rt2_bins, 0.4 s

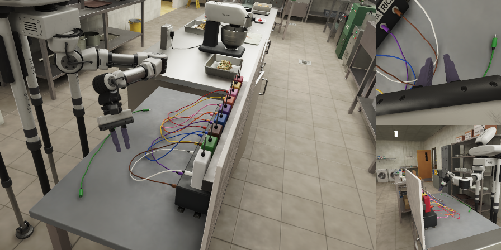R 603 -224 117, 43 -31 -85, -61 -80 -2, 23. Base. Camera 1002 -885 717, -22 81 -55, 95 31 9

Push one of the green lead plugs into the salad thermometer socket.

0 81 70 103 125 124 82 202 128 128 128
